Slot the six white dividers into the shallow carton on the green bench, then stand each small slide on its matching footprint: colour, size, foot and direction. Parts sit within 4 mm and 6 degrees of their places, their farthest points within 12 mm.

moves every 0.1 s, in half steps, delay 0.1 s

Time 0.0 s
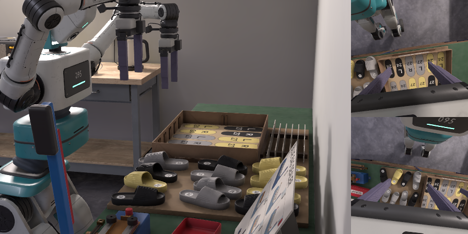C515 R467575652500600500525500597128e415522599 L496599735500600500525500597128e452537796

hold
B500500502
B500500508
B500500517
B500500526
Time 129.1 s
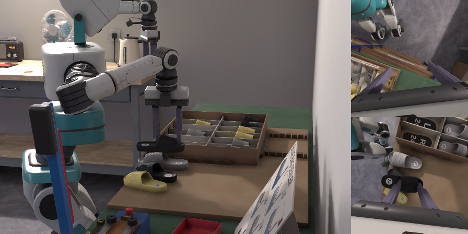C515 R496626645502599511599500486055e433578594 L475599818500600500473500596128e406536848

R536498609502508499500
R536500609501508502500
R535502607500508500500
R535506607502508499500e605512561
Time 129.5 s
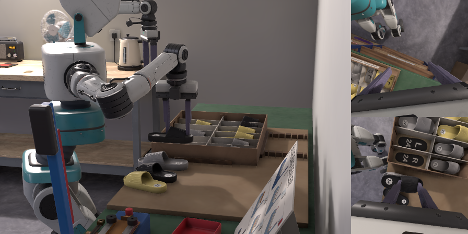C515 R504626668502599511598501481055e459583601 L475599818500600500473500596128e406536848

R533510604502508499500
R527520582
R518528554502504499500
R509520527
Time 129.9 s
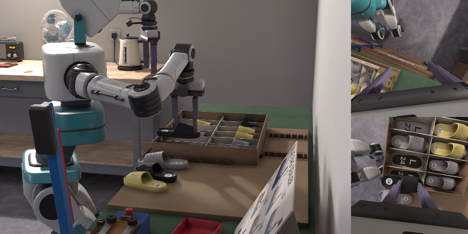C515 R510629688502599511597500476055e479585614 L475599818500600500473500596128e406536848

hold
hold
hold
hold
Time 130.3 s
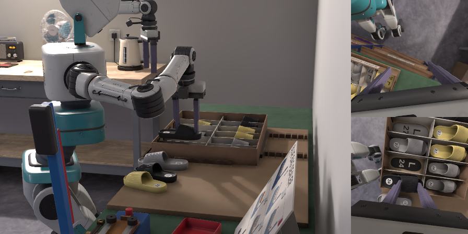C515 R511631690503599512597500475055e481587616 L475599818500600500473500596128e406536848

R500522500
R500544500
R500558500
R500562500
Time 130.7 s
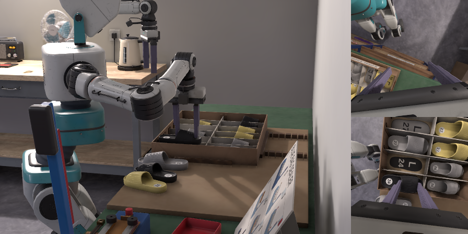C515 R511637690503599511597500475055e481588616 L475599818500600500473500596128e406536848

R500550500
R499534498499500498514
R500518500
R500510500500500500500
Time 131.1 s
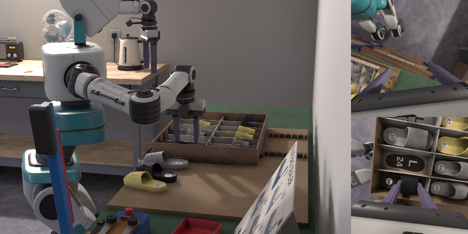C515 R511647690503599511597500475055e479591615 L475599818500600500473500596128e406536848

hold
hold
hold
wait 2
R500464496
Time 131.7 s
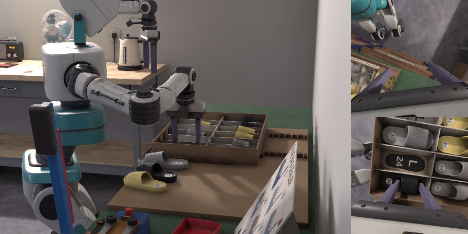C515 R511648690503599511597500475069e479592614 L475599818500600500473500596128e406536848

R498430489500504500500
R492434475500530500500
R487458459500558500500
R484476445499576498500
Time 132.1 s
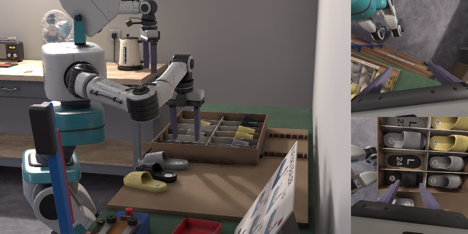C515 R510636686505599511592500461069e478588613 L475599818500600500473500596128e406536848

R482486438499586498500
R481492437498590501500
R481496437498590501500
R480498435498590501500
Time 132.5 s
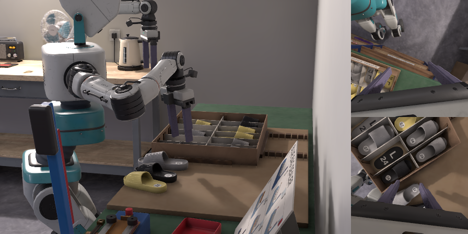C515 R506633673511599505550499413069e468585605 L475599818500600500473500596128e406536848

R478500434498590501500
R479500436498590501500
R479500436497590499500
R476498435497590499500
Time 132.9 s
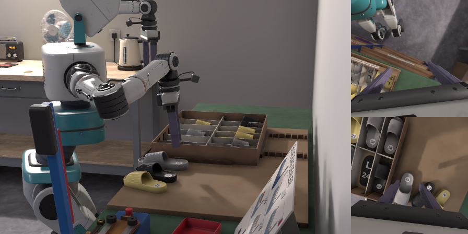C515 R501633659511599496484498401069e457583600 L475599818500600500473500596128e406536848

R473498437498592501500
R468500442499592503500
R463500445499590503500
R458500448498590501500e452494489
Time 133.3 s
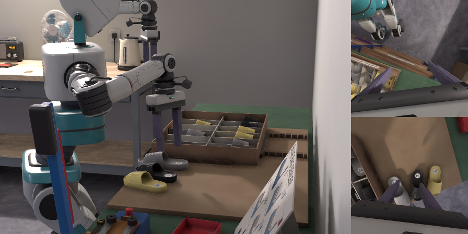C515 R495633646505599489425497434069e446580596 L475599818500600500473500596128e406536848

R455500450497590502500
R452500454499590503500
R449502456499590503500
R446506460499590503500
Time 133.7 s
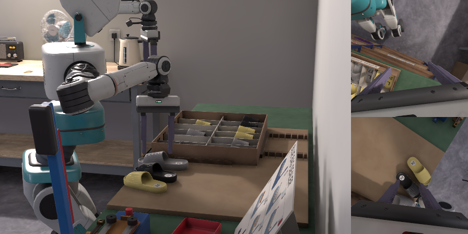C515 R485633635496599488400495496069e433578594 L475599818500600500473500596128e406536848

R444512463499588503500e421466504
R454520469501572502500e432466510
R466522478500552500500e450478510
R484516489500528500500e473492505
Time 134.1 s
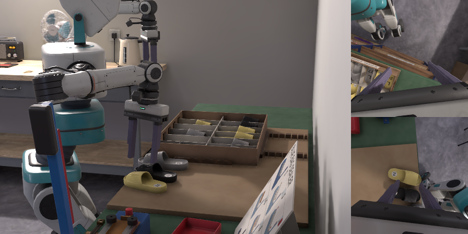C515 R474636628489599493415494552069e417572595 L475599818500600500473500596128e406536848

Re494500501
R500500500
hold
R499504498
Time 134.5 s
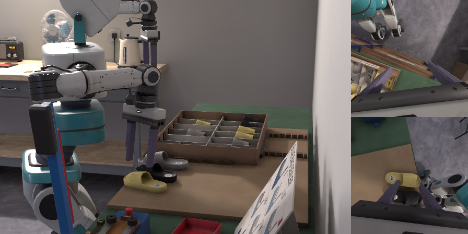C515 R472637627488599494419494559069e414571596 L475599818500600500473500596128e406536848

R495526496
R491546496
R492546498
R495536499
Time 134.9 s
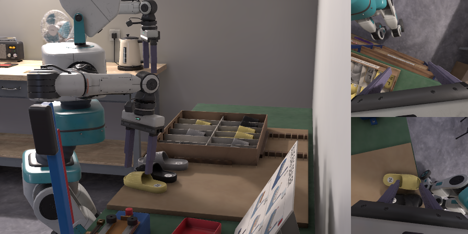C515 R471644626488599494419494559069e413570596 L475599818500600500473500596128e406536848

R497520499
R499508498
hold
hold
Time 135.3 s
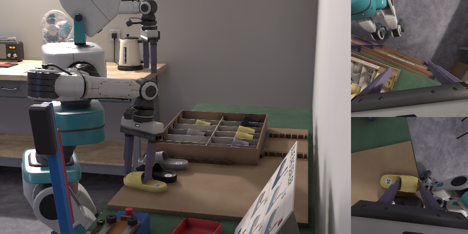C515 R471648626488599494419494558069e413570596 L475599818500600500473500596128e406536848

R500500500500500500482
hold
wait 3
R500500500500500500494
hold
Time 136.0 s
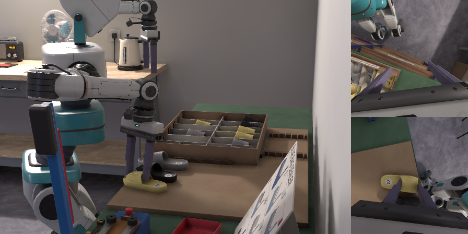C515 R471648626488599494419494558054e412570596 L475599818500600500473500596128e406536848

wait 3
R500474500
R500444500e496508500
R500420500e496504500
R503412505500498500500e506482503
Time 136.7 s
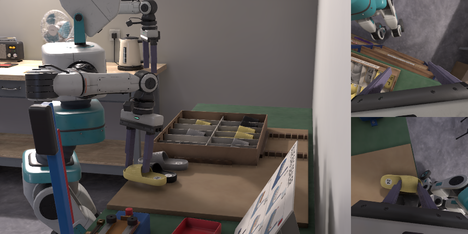C515 R471640626489599494419494558054e412570596 L475599818500600500473500596128e406536848

R522426529499478503500e545480494
R543450558499456503500
R561476585501440502500
R566490596500434500500
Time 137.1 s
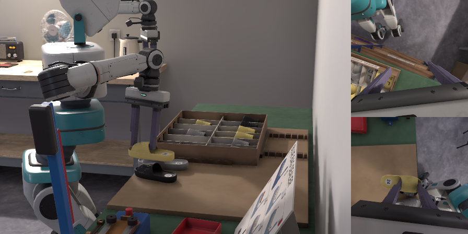C515 R477626634490599491408494540054e422569595 L475599818500600500473500596128e406536848

R544498576500448500500
R523500547502468499500
R513500530502480499500
R512500528502482499500
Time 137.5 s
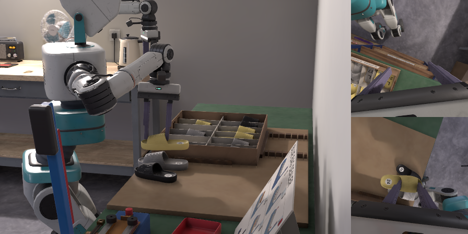C515 R486625648493599488400494507054e448579597 L475599818500600500473500596128e406536848

R513502530500482500500
R511502531500480500500e540508516 Le502500499
R513500530500480500500e535498516
R515498538502476499500e544498520
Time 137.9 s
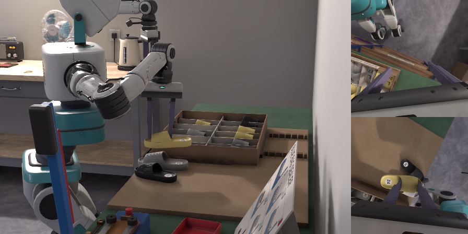C515 R488625655495599487400494493054e457583600 L475599818500600500473500596128e406536848

R526500568500456500500e578500542 Le499498498
R539500602500436500500e608494569 Le501508502
R545500620500426500500e609476587
R544500623502424499500e588454587
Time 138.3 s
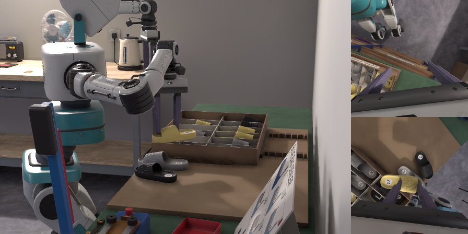C515 R495625672499599486410493456054e474582609 L475599818500600500473500596128e406536848

R544500623503422498500e570440589
R546500622504422500500e557440589
R547500623503424501500e552458592
R547500623502424499500
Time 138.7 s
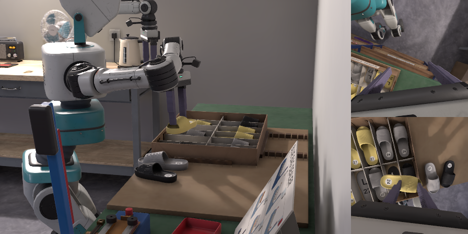C515 R505625698507599488449493414054e491570629 L475599818500600500473500596128e406536849

R545500624503422498500
R543500625504422500500
R543500625504422500500
R544502627503422501500
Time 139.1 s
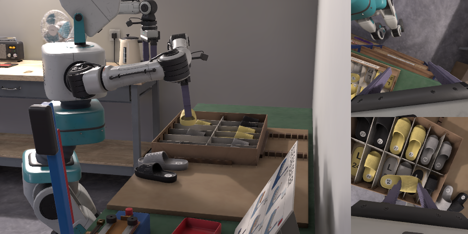C515 R514625725512599494505493400054e500568652 L475599818500600500473500596128e406537849

R544502627502424499500
R543500625503424498500
R543500625504422500500
R542502624504424500500
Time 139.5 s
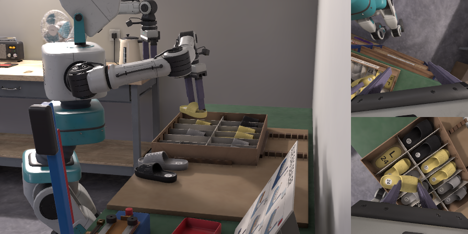C515 R524625752513599501558493419054e503569675 L475599818500600500473500596128e406537849

R540506616504430500500
R536508604504434500500
R531516588503444498500
R525526571502456499500
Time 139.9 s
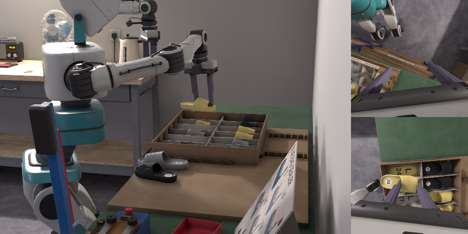C515 R532626775510599508591494459054e498570698 L475599818500600500473500596128e406537849

R518526547502472499500
R509516520503488501500
hold
R500502500
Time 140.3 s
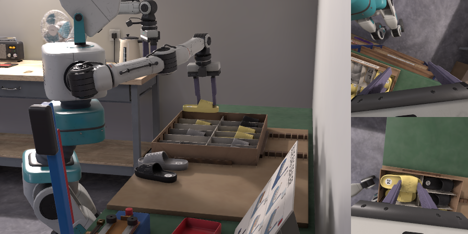C515 R535630784509599510597494475054e492573712 L475599818500600500473500596128e406537849

hold
R500500500500500500500
R500512500
R500534500499500498500
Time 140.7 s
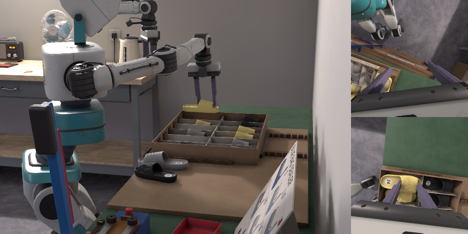C515 R535630784509599510597494475054e492573712 L475599818500600500473500596128e406537849

R500554500
R500562500
R500556500
R500540500
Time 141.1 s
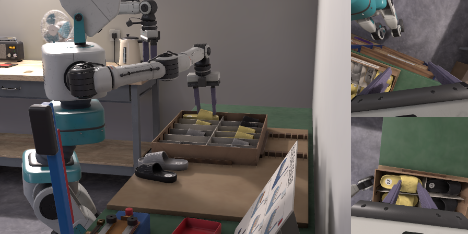C515 R535642784510599510597493475054e493578711 L475599818500600500473500596128e406537849

R500526500500500500514
R500516500
hold
hold
